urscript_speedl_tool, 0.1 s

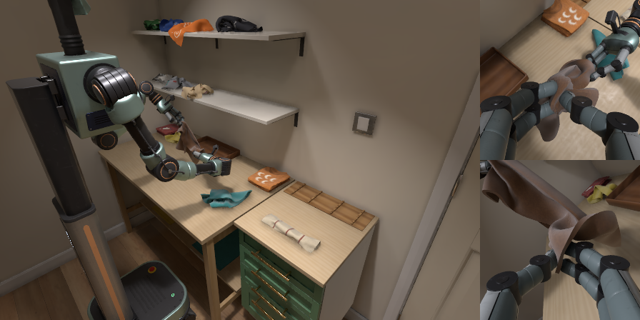R -247 627 1234, -66 9 74, 59 67 45, 0, tips 0 -7 146, 12 7 148, -12 6 148. L -328 486 1326, 65 75 -8, -15 2 -99, 0, tips 0 7 143, 12 -10 145, -12 -9 145. Base. Camera 816, -1 48 88, 100 3 0

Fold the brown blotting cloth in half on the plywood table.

speedl(in_tool([0.031, -0.023, -0.061, 0.01, -0.01, 0.66]), a=5) # right
rq_move(254) # right
set_thumb([0.000, 0.000, 0.000]) # right
set_index([0.000, 0.000, 0.000]) # right
set_middle([0.000, 0.000, 0.000]) # right
speedl(in_tool([-0.017, 0.000, 0.017, -0.04, -0.01, 0.42]), a=5) # left
rq_move(255) # left
set_thumb([0.000, 0.000, 0.000]) # left
set_index([0.000, 0.000, 0.000]) # left
set_middle([0.000, 0.000, 0.000]) # left
set_base([0.000, 0.000, 0.00])
